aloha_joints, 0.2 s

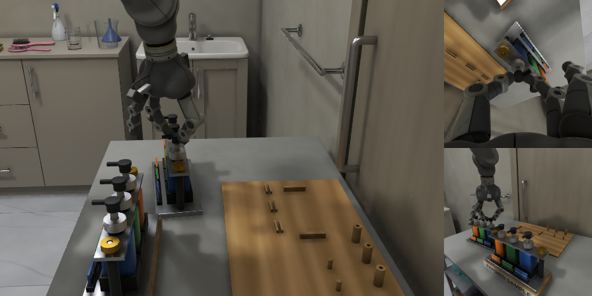R joints -21 20 11 119 2 38 -145, 462 295 168, 4 23 -97, -92 38 5, 15, tips 0 -19 174, 30 95 176, 0 20 177, -30 95 176. Torso joints 832. Camera 748 -539 537, -20 89 -42, 98 22 0
[-0.369, 0.354, 0.190, 2.080, 0.031, 0.663, -2.536, 0.10, 0.000, -0.019, 0.174, 0.030, 0.095, 0.176, 0.000, 0.020, 0.177, -0.030, 0.095, 0.176, 0.832]

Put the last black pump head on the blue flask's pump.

[-0.375, 0.382, 0.189, 2.079, 0.033, 0.638, -2.525, 0.00, 0.000, 0.018, 0.153, 0.030, 0.095, 0.176, 0.000, -0.036, 0.138, -0.030, 0.095, 0.176, 0.831]
